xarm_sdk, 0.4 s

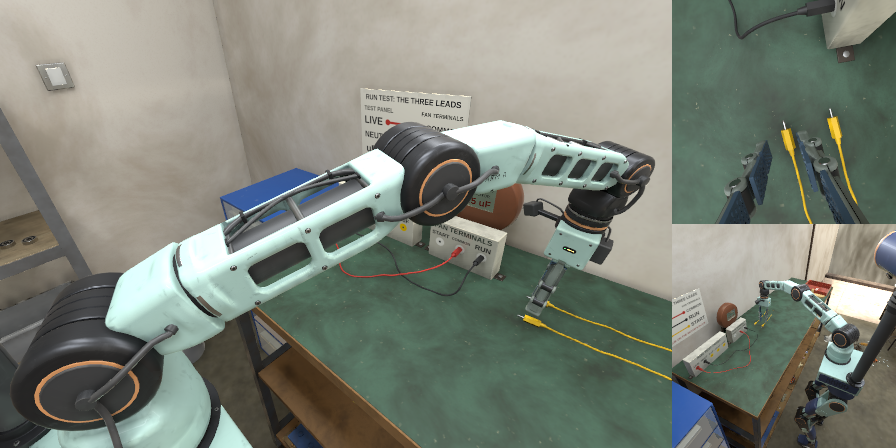R 658 -230 72, -3 15 -99, 100 9 -1, 35. Base. Camera 47 -326 558, 58 64 -50, 71 -70 -7
arm.set_servo_cartesian([657.8, -230.3, 72.0, -179.3, -8.7, 95.1])
arm.set_gripper_position(213)
base.move(0.0, 0.0, 0.0)

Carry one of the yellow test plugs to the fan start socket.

arm.set_servo_cartesian([657.7, -230.4, 68.3, -179.4, -8.5, 94.9])
